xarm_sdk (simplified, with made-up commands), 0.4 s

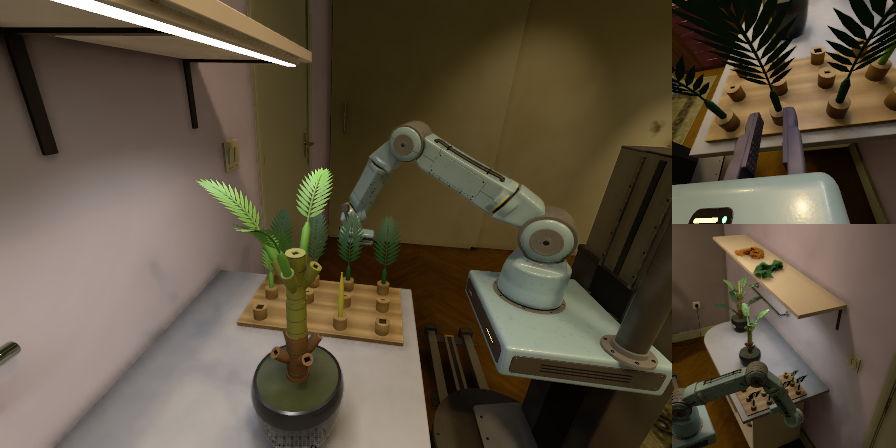R 552 -70 886, 1 97 -24, 100 0 5, 23. Base. Camera 470 763 1313, 13 -91 -38, -99 -15 3
arm.set_servo_cartesian([552.3, -70.3, 885.6, 167.4, -76.0, 102.5])
arm.set_gripper_position(271)
base.move(0.0, 0.0, 0.0)

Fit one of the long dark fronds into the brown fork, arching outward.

arm.set_servo_cartesian([546.8, -62.9, 870.7, 181.1, -80.2, 89.0])
base.move(0.0, -0.1, 0.0)
